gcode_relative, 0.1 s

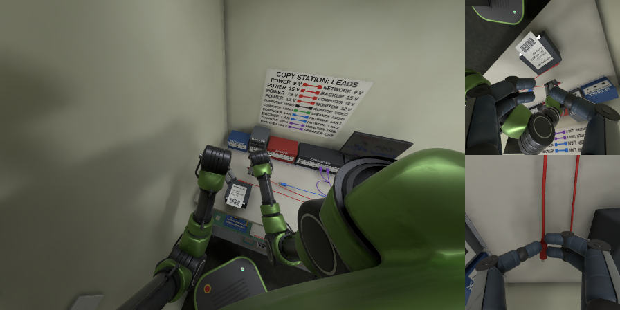R 525 -345 912, 13 7 -99, -73 68 -5, 3, tips 0 -9 129, 12 11 130, -12 12 131. L 439 -164 1105, 1 -30 -96, 100 4 0, 20, tips 0 19 129, 12 -18 130, -12 -18 130. Base. Head -24 50. Camera 105 -33 1661, 58 -26 -77, -41 -91 0

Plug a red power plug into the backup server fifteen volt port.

T1 G91 G1 X6.3 Y-16.9 Z10.1 A0.3 B-3.2 C0.3 S0.1
